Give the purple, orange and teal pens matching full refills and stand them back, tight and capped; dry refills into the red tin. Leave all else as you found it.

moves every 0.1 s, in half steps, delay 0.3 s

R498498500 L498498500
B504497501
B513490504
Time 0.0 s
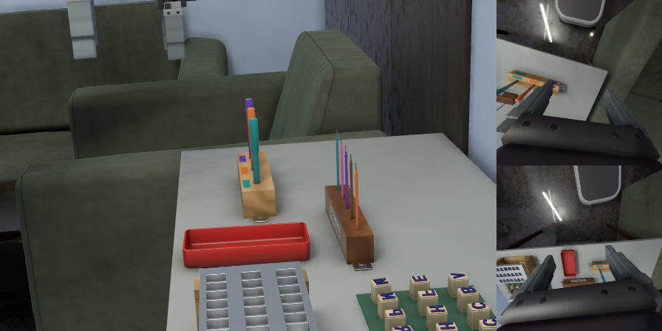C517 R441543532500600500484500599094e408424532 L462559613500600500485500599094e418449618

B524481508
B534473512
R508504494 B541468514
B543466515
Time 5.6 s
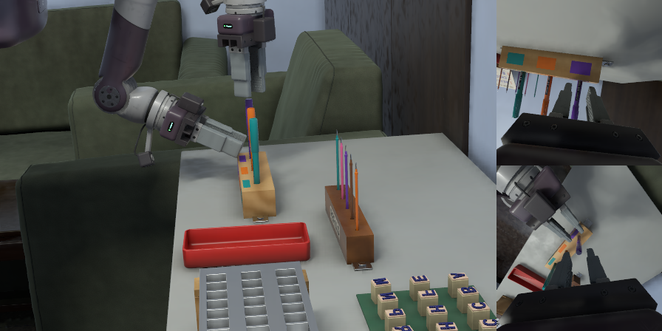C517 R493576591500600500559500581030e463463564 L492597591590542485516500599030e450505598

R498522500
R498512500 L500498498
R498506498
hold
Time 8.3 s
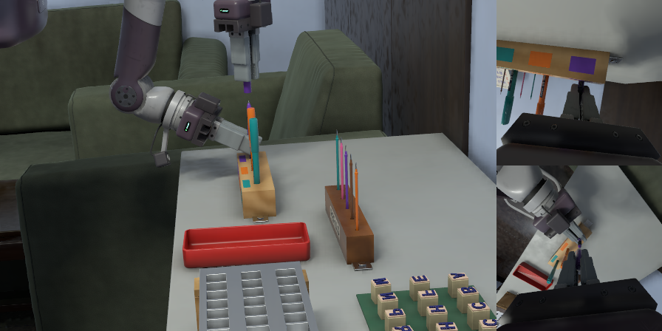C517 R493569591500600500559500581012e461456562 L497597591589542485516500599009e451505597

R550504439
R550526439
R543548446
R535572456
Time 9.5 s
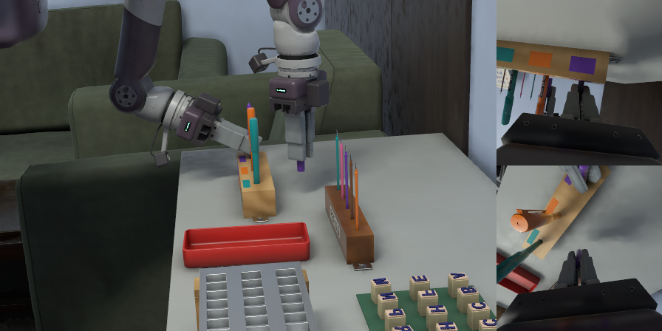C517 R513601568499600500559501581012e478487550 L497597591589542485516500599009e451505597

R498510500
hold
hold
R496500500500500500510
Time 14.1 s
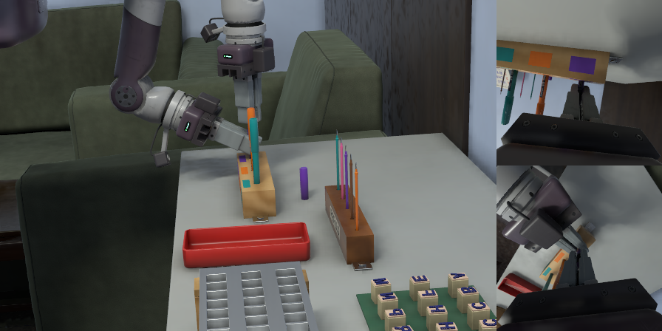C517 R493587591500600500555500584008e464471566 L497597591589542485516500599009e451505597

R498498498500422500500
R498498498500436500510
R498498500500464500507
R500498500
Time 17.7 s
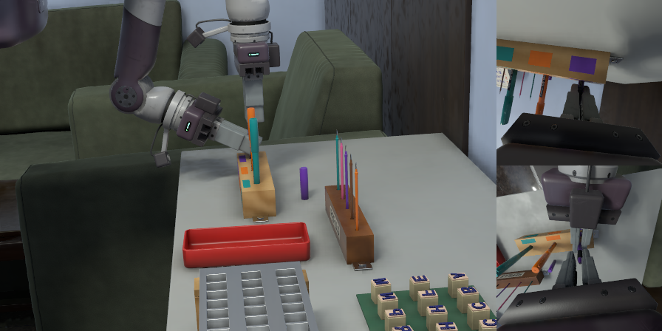C517 R494586591500600500490500600015e465471565 L497597591590542486516500599009e451505597

R486498505
R495498516
R509498515
R518498505
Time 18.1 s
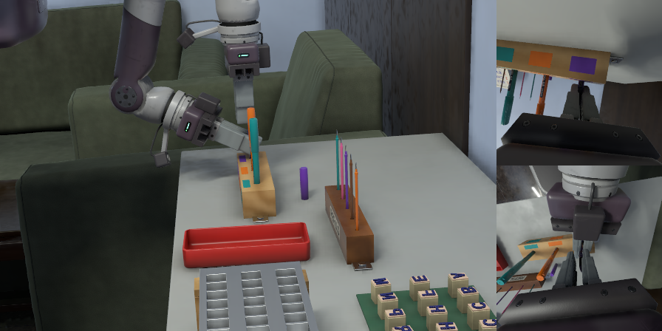C517 R490586591500600500490500600015e463469566 L497597591590542486516500599009e451505597

R522498503
R518498503
R502498496
R486498491
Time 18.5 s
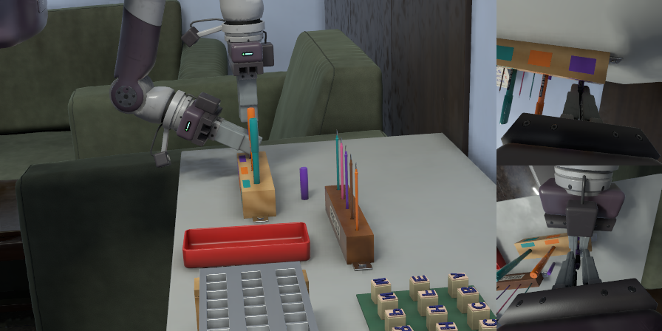C517 R494586592500600499490501600015e464471566 L497597591590542486515501599009e451505597

R486498491
hold
hold
R498498500500500500485
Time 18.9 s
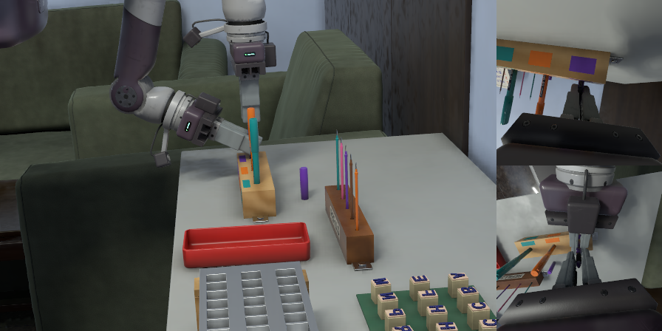C517 R493586592500600500490500600015e464471565 L497597591590542486516500599009e451505597

hold
hold
hold
hold
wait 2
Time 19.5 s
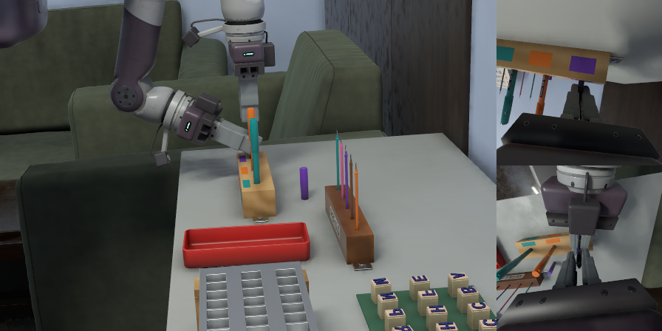C517 R493586591500600500490500600015e464470565 L497597591590542486516500599009e451505597

hold
R498498498500496500500
R498498498500482500500
R498498500500466500500
R498496500500452500500
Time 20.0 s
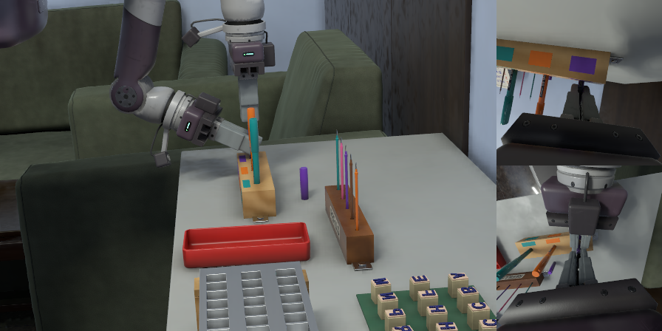C517 R493586591500600500490500599008e464470565 L497597591590542486516500599009e451505597

R498496498500446500500
R498496498500452500500
R498496500500464500500
R498498500500480500500
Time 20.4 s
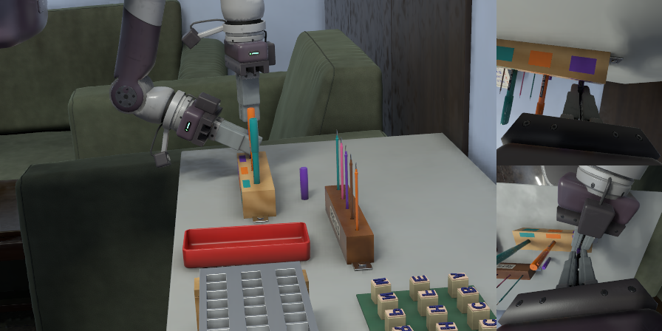C517 R493586591500600500461500592008e464470565 L497597591590542486516500599009e451505597

R498498500
hold
hold
R498494500
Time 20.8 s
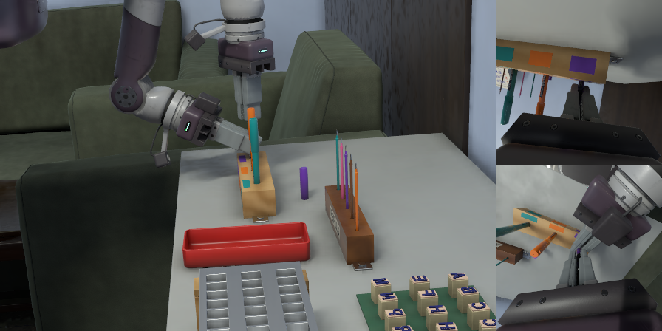C517 R493586591500600500441500581008e464470565 L497597591590542486516500599009e451505597

R498488500
R498476500
R498462498
R498450498
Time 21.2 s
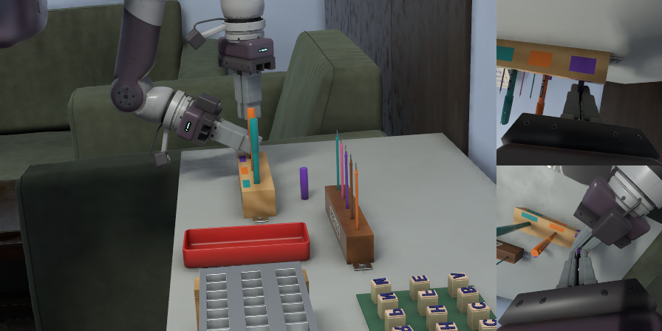C517 R493585591500600500442500581008e464469565 L497597591590542486516500599009e451505597

R500444498
R508448494500502500500
R521458491500506500500
R539484484500512500500
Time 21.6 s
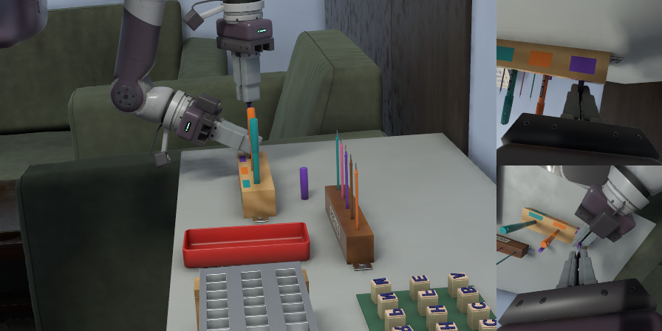C517 R493574591500600500442500581008e462461563 L497597591590542486516500599009e451505597

R553512477500518500500
R551544477500522500500
R543566482500522498500
R533580488500524498500
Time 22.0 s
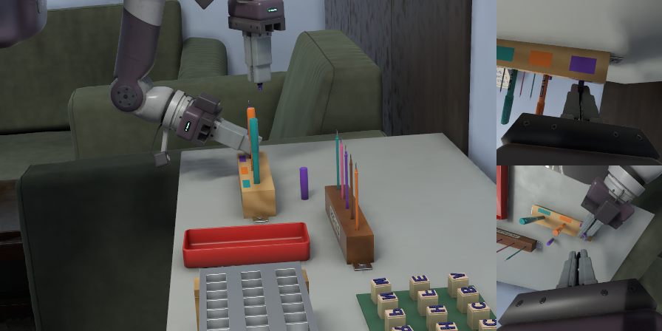C517 R500570589500600500447500585008e463459560 L497597591590542486516500599009e451505597

R527588490500524498500
R521590491500522498500
R516586493502520498500
R510576495502516498500
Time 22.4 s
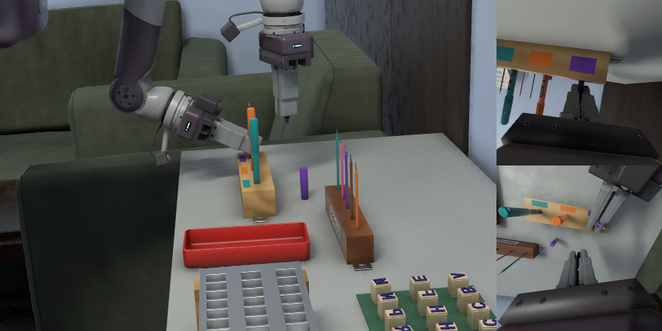C517 R510588585499600499465500594008e472478559 L497597591589542486516500599009e451505597

R504564498500512498500
R500546500500508498500
R496532500
R496518500
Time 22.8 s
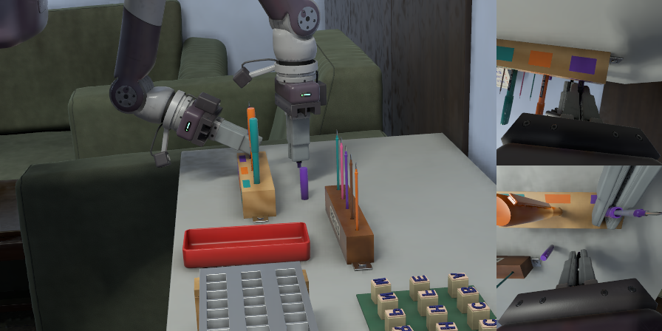C517 R512604584499600500476500597008e474492558 L497597591589542486516500599009e451505597

R498508500
hold
hold
R498500500500500498510
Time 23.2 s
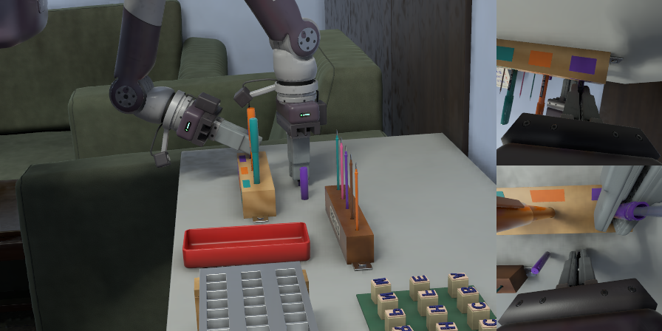C517 R512610584500600500479500598008e474500558 L497597591590542486516500599009e451505597

R498500500500500498504
R498498500
R498486498500500500508
R498472498
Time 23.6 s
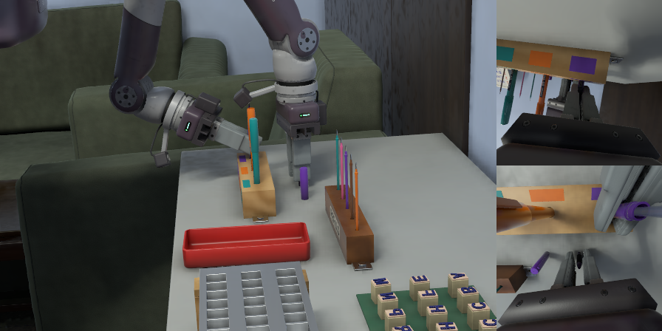C517 R512610584500600500479500598011e474500558 L497597591589542486516500599009e451505597

R496454500500498500500
R494434502500496500500
R488420503500494500500
R482414505500492502500
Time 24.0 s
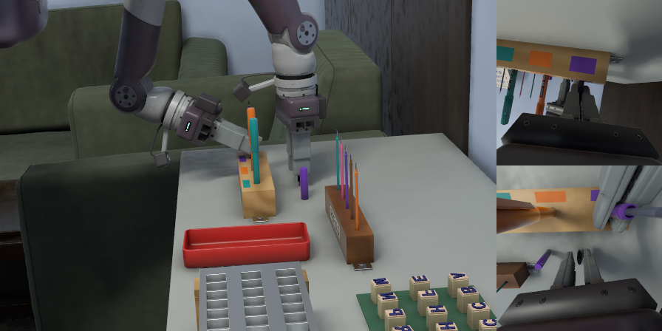C517 R512605584501600500478500598019e474494559 L497597591590542486516500599009e451505597

R473410509500492502500
R465412512498492502500
R455426515498490502500
R445446519500490502500
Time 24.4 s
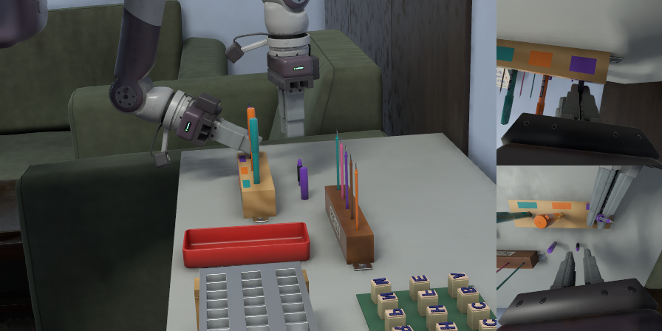C517 R509586585501600501473500596019e471476559 L497597591590542486516500599009e451505597

R443470523500492500500
R445492521500494500500
R463504512500494502500
R482506505
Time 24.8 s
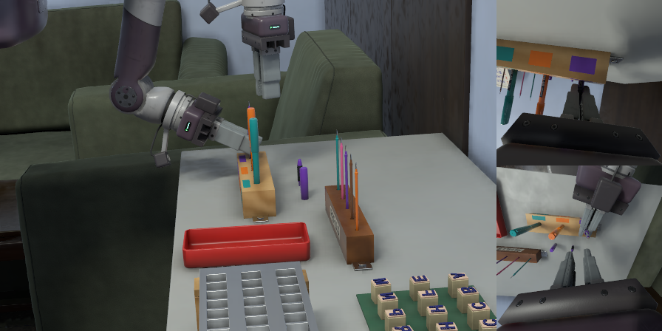C517 R498575590501600500467500594019e464463561 L497597591590542486516500599009e451505597

R492504502
hold
hold
R498502498
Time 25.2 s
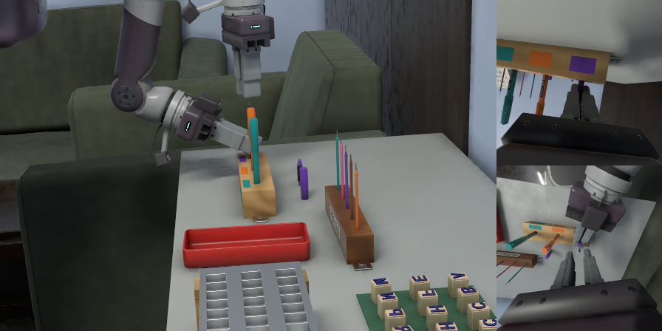C517 R493576591500600500464500593019e462462563 L497597591589542486516500599009e451505597

R498506500
R500516500
R500524500
R500526498
R498526498
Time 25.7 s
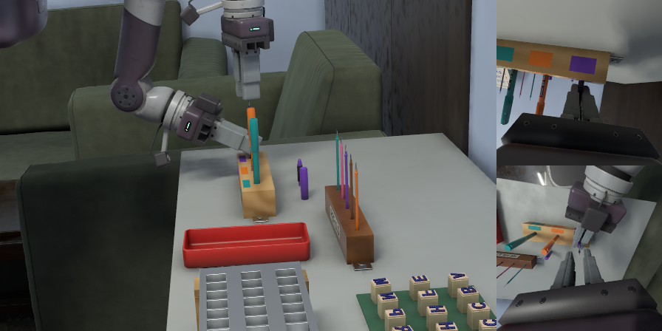C517 R493577591500600500464500593019e462463563 L497597591590542486516500599009e451505597

R498520500
R498514500
hold
hold
